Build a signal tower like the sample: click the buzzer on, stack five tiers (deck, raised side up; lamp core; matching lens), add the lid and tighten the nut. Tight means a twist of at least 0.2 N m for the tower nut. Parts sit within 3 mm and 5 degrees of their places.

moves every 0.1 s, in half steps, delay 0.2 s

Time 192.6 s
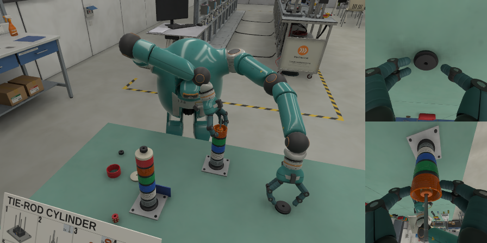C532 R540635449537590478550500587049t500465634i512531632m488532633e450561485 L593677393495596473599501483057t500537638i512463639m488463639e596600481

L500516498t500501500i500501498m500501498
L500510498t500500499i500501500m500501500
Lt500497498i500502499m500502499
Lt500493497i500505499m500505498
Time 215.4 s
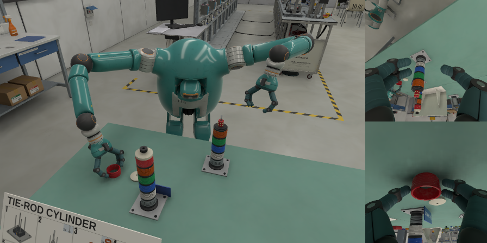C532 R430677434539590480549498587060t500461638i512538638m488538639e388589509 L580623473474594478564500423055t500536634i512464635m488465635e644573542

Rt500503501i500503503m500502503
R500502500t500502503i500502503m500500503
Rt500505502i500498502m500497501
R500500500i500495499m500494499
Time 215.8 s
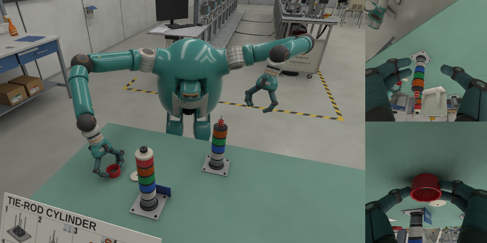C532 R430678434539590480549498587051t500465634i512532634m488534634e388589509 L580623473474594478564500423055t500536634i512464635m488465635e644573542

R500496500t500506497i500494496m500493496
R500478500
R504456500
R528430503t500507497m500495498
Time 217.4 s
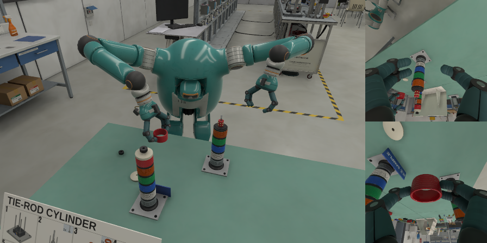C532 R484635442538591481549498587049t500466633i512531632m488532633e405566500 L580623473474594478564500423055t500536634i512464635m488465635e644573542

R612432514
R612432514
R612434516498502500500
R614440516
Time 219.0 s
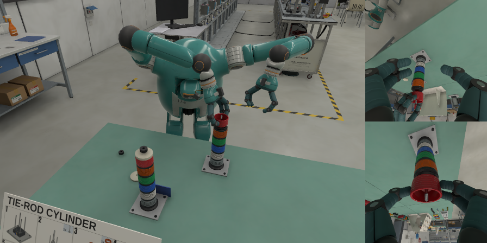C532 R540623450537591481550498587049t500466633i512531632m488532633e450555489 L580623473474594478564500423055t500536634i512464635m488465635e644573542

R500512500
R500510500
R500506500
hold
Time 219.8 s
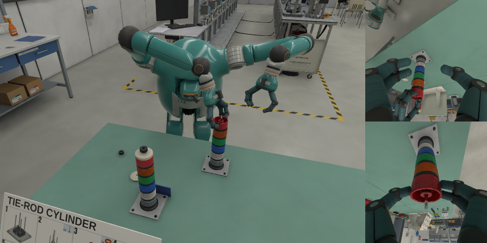C532 R539626450538590478550500587049t500466633i512531632m488532633e449555488 L580623473474594478564500423055t500536634i512464635m488465635e644573542

R500498500t500499501i500501502m500501502
R498496502t500497504i500503504m500503504
R486484508t500496505i500504506m500504506
R468474517t500494507i500506508m500505507
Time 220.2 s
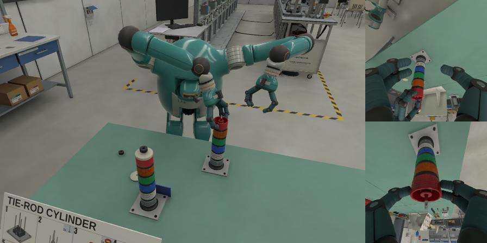C532 R539626450537590479550500587052t500464634i512532633m488534634e449555488 L580623473474594478564500423055t500536634i512464635m488465635e644573542

R435478525500500502500t500496504i500505506m500504505
R403496528
R388526506504500504500i500501501
R386552480506500508500
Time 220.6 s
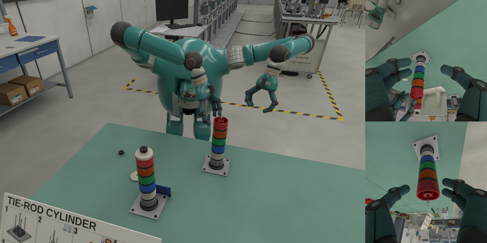C532 R526622455537590478550501587065t500458642i512540642m488540642e436551493 L580623473474594478564500423055t500536634i512464635m488465635e644573543

R387566464508500510500
R389568460506500510500e442538503
R387568458506500510500e446538505
R387566458506500510500e452538505
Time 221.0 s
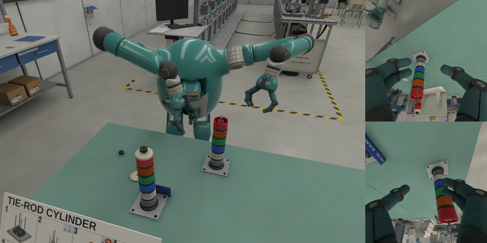C532 R501635448532593482550500587065t500458641i512540642m488540642e420559494 L580623473474594478564500423055t500536634i512464635m488465635e644573542

R387568458506500510500
R389568458506500510500
R389566460504500510500
R393568462504500510500
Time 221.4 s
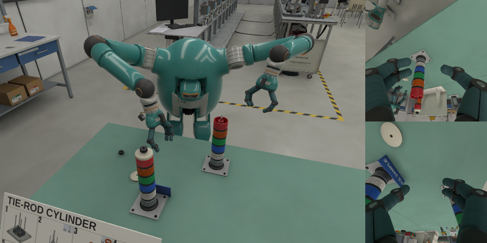C532 R480647440526595486550499587065t500458641i512540642m488540642e412566495 L580623473474594478564500423055t500536634i512464635m488465635e644572543

R407578466504500510500
R425588472506500510500
R456578483504500508500
R482558494502500506500
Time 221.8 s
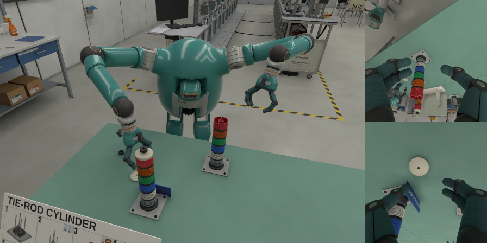C532 R458664432520597490549499587065t500458641i512540642m488540642e406576495 L580623473474594478564500423055t500536634i512464635m488465635e644572543

R496530498
hold
hold
hold
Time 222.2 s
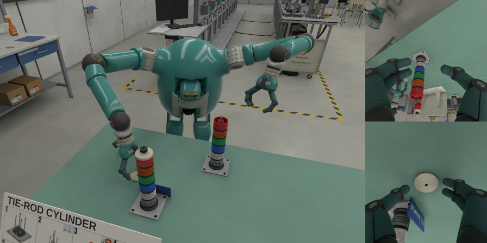C532 R454674431517598492549499587065t500458641i512540642m488540642e408583492 L580623473474594478564500423055t500536634i512464635m488465635e644572543

R502512500t500504494i500496493m500495493
R504524498t500505493
R502528498t500504495i500498497m500498497e510508492
R502524498t500506501i500497501m500497501
R502516500t500498502i500500499m500500499
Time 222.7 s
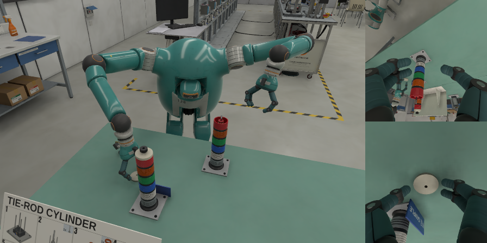C532 R455677431517598492549499587057t500462637i512536637m488535637e408584491 L580623473474594478564500423055t500536634i512464635m488465635e644572543

R500510500t500501500i500499500m500499500
Rt500506500i500493498m500494498
Rt500511498i500490497m500491497
Rt500508498i500492497m500493496
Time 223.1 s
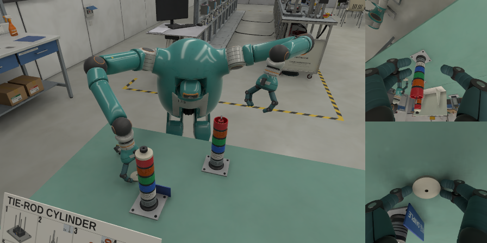C532 R455680430517598491549499587054t500464636i512535636m488534636e410585490 L580623473474594478564500423055t500536634i512464635m488465635e644573542

Rt500501499i500499498m500498497
Rt500499500i500501499m500499498
R500506502
R498506502t500502498i500499498m500498498
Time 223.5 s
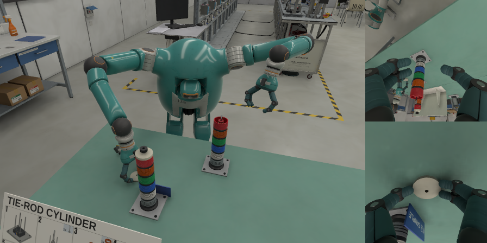C532 R455680430517598491549500587048t500467635i512531634m488532634e410586490 L580623473474594478564500423055t500536634i512464635m488465635e644573542

hold
Rt500503498i500498498m500498498
R500502502t500503498i500498498m500498498
Rm500497498
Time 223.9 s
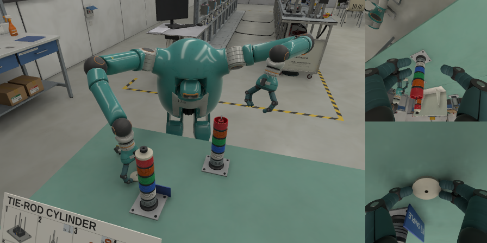C532 R455681430517598491549499587049t500466634i512531632m488532632e410586490 L580623473474594478564500423055t500536634i512464635m488465635e644573542

Rt500504498i500497498
Rt500505498m500495499
Rt500506497i500496499
hold
Rt500507497i500495499m500494498
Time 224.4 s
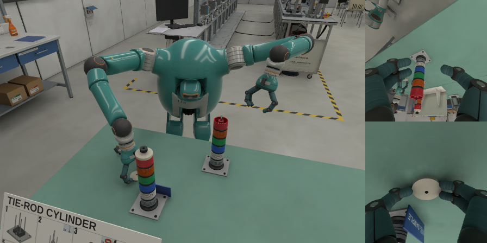C532 R455681430517598492549499587048t500467632i512531631m488532631e410586490 L580623473474594478564500423055t500536634i512464635m488465635e644573542

hold
Rt500507498m500492498
hold
hold
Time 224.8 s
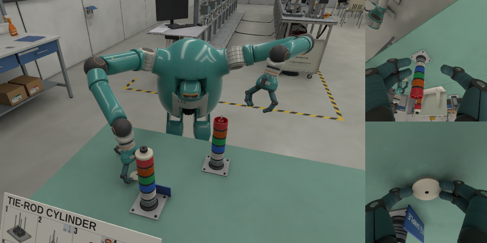C532 R455681430517598492549499587047t500467631i512531631m488532631e410586490 L580623473474594478564500423055t500536634i512464635m488465635e644573542

R500498500
hold
R500498500
R500498500
R500496500
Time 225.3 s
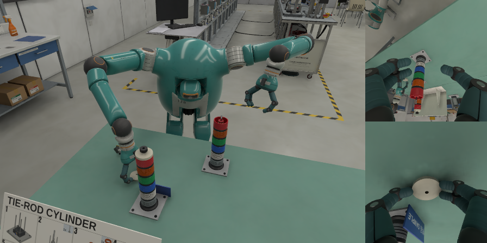C532 R455681430517598492549499587047t500467631i512531631m488532632e409586490 L580623473474594478564500423055t500536634i512464635m488465635e644573542

R500494500
R500490500
R500474500
R504454500
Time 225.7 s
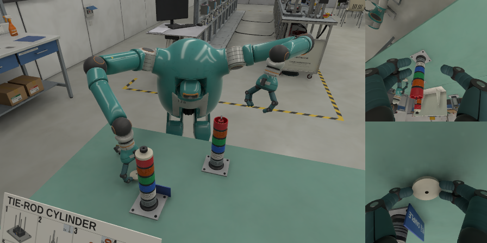C532 R455680430517598492549499587047t500467631i512531631m488532632e409585490 L580623473474594478564500423055t500536634i512464635m488465635e644573542

R524430505
R546412509
R570408514
R590412518500500498500
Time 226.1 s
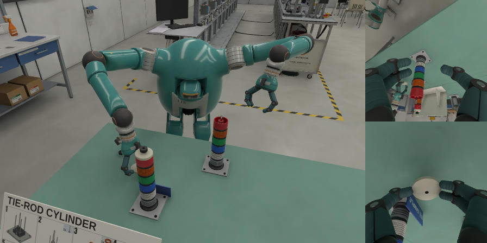C532 R460665431517598491549499587047t500467631i512531631m488532632e409578492 L580623473474594478564500423055t500536634i512464635m488465635e644573542

R596414520e542450495
R596416522e550448495
R598414522
R598416522502500498500
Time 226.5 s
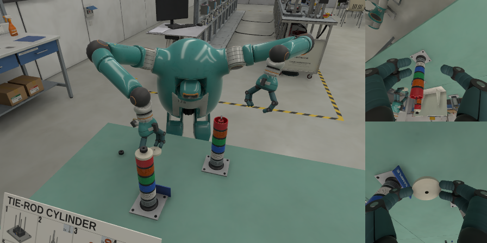C532 R477648435517598491549499587047t500467631i512531631m488532632e415570491 L580623473474594478564500423055t500536634i512464635m488465635e644573542

R596416520
R596416520
R596414520
R596414520
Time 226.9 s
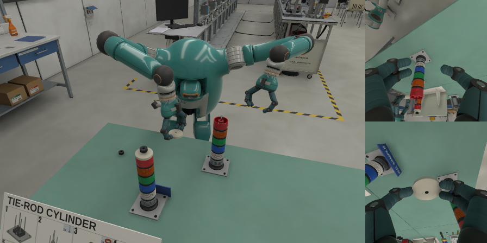C532 R501628441518598492549498587047t500467631i512531631m488532632e431558490 L580623473474594478564500423055t500536634i512464635m488465635e644573542

R596414522500502498500
R596416522e582466512
R596424522500500498500
R592438520
